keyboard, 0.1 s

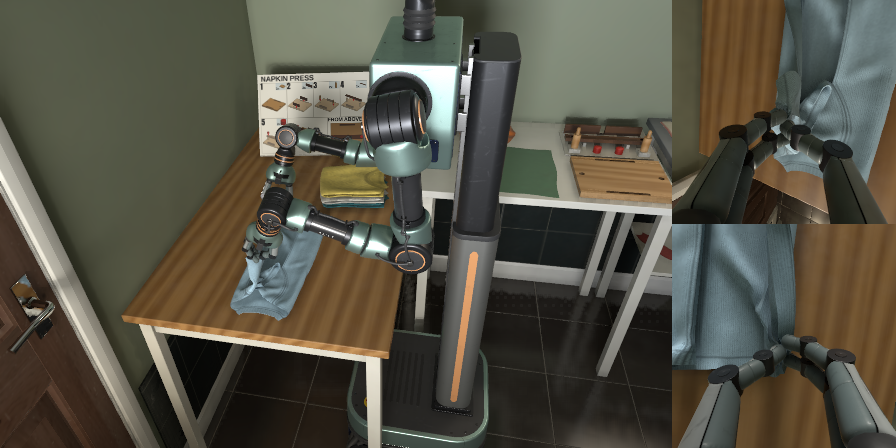R -242 915 1314, -28 92 -28, -96 -28 4, 0, tips 0 -6 142, 12 5 144, -12 6 144. L -252 855 1017, -35 87 34, 90 42 -13, 0, tips 0 4 144, 12 -5 148, -12 4 144. Base. Camera 1740, -3 60 80, 100 5 0

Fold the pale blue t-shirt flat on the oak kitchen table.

R> d4 r2 s1 j1
